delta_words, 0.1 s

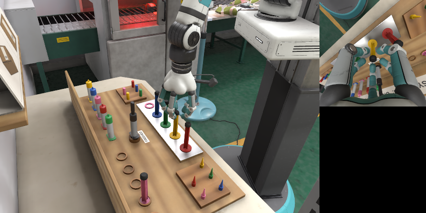R 63 457 642, -2 100 -1, -89 -3 -46, 38, tips 0 -26 146, 26 -7 146, 16 22 146, -16 23 146, -26 -8 145. Base. Camera 588, 1 56 83, 100 -1 0

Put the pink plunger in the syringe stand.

R left 3 up 39 near 8 tipaway 0 close 1t500500500i498500501m500500501r501498501l501500501
